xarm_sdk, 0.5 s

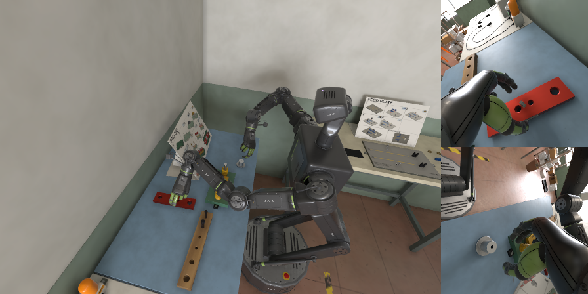R 340 -174 960, 42 6 -91, -43 89 -13, 46, tips 15 16 124, 24 77 125, 7 78 125, -10 40 66, -22 39 59. L 638 163 900, 22 0 -98, 0 -100 0, 68, tips 15 -5 124, 23 -88 125, 6 -88 125, -10 -40 66, -22 -39 59. Base. Camera 363 718 1758, 10 -75 -66, -98 -18 6
right.set_servo_cartesian([339.9, -173.9, 960.0, -171.5, 23.7, -151.1])
right.set_gripper_position(408)
right.move_thumb(14.7, 16.3, 124.1)
right.move_index(24.2, 77.3, 125.4)
right.move_middle(6.8, 77.5, 124.8)
right.move_ring(-9.7, 40.1, 65.9)
right.move_little(-21.7, 39.4, 59.4)
left.set_servo_cartesian([637.6, 163.0, 900.2, -180.0, -12.6, 0.0])
left.set_gripper_position(599)
left.move_thumb(15.0, -5.0, 124.3)
left.move_index(23.4, -87.7, 125.1)
left.move_middle(6.0, -87.6, 124.8)
left.move_ring(-9.8, -40.0, 65.9)
left.move_little(-21.7, -39.4, 59.4)
base.move(0.0, 0.0, 0.0)

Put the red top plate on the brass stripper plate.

right.set_servo_cartesian([339.9, -173.9, 959.7, -171.6, 23.6, -151.1])
right.move_thumb(14.8, 16.4, 124.2)
right.move_index(24.1, 77.3, 125.3)
right.move_middle(6.7, 77.6, 124.7)
right.move_ring(-9.7, 40.2, 65.3)
right.move_little(-21.3, 39.5, 58.7)
left.set_servo_cartesian([645.7, 163.3, 867.1, -180.1, -12.6, 0.0])
left.set_gripper_position(595)
left.move_thumb(14.9, -5.4, 124.3)
left.move_index(23.4, -87.3, 125.1)
left.move_middle(6.0, -87.4, 124.7)
left.move_ring(-9.9, -39.9, 65.9)
left.move_little(-21.5, -39.5, 59.4)
